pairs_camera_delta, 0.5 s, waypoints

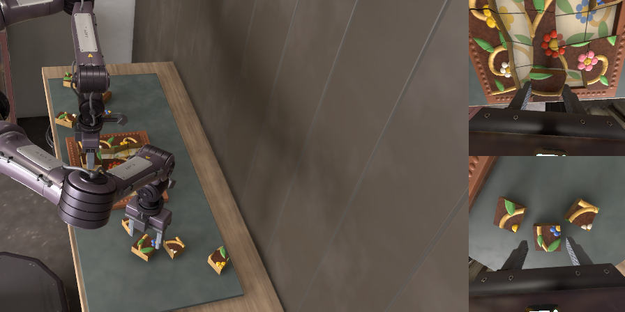R -237 218 1461, -18 72 67, 90 40 -19, 69. L -426 4 1615, -18 72 67, 18 70 -70, 55. Base. Camera 1245, 18 -72 -67

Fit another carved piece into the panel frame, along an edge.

R: position x=+0 y=+0 z=+2 rotation rx=+0.0 ry=+0.1 rz=+0.2 | L: position x=-2 y=+1 z=+3 grip=-10 | base forward=+0 left=+0 turn_left=+0.0
